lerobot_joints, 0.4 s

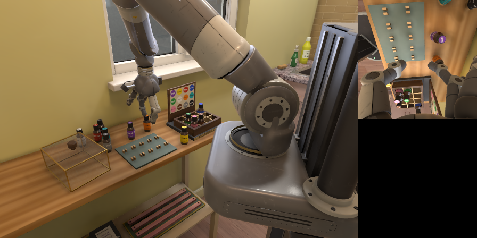R joints -14 43 -63 115 34 60 -50, 461 -287 126, 3 -3 -100, 75 -66 4, 52, tips 0 -39 176, 30 124 157, 0 37 178, -30 118 163. Torso joints 816. Base. Camera 117 515 543, 23 -86 -45, -97 -25 -1
{"j1.pos": -14.5, "j2.pos": 42.8, "j3.pos": -63.0, "j4.pos": 115.2, "j5.pos": 33.8, "j6.pos": 60.2, "j7.pos": -50.4, "grip.pos": 34, "thumb_x.pos": 0.0, "thumb_y.pos": -38.9, "thumb_z.pos": 175.8, "index_x.pos": 30.3, "index_y.pos": 124.3, "index_z.pos": 157.4, "middle_x.pos": 0.0, "middle_y.pos": 36.6, "middle_z.pos": 178.4, "ring_x.pos": -30.3, "ring_y.pos": 117.7, "ring_z.pos": 163.1, "t1.pos": 816.3, "forward.pos": 0.0, "left.pos": 0.0, "turn_left.pos": 0.0}

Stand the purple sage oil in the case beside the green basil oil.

{"j1.pos": -15.7, "j2.pos": 51.2, "j3.pos": -64.3, "j4.pos": 105.2, "j5.pos": 35.9, "j6.pos": 67.6, "j7.pos": -31.5, "grip.pos": 35, "thumb_x.pos": 0.0, "thumb_y.pos": -39.4, "thumb_z.pos": 175.9, "index_x.pos": 30.3, "index_y.pos": 124.5, "index_z.pos": 157.5, "middle_x.pos": 0.0, "middle_y.pos": 37.0, "middle_z.pos": 178.5, "ring_x.pos": -30.3, "ring_y.pos": 123.6, "ring_z.pos": 158.4, "t1.pos": 816.0, "forward.pos": 0.0, "left.pos": 0.0, "turn_left.pos": 0.0}
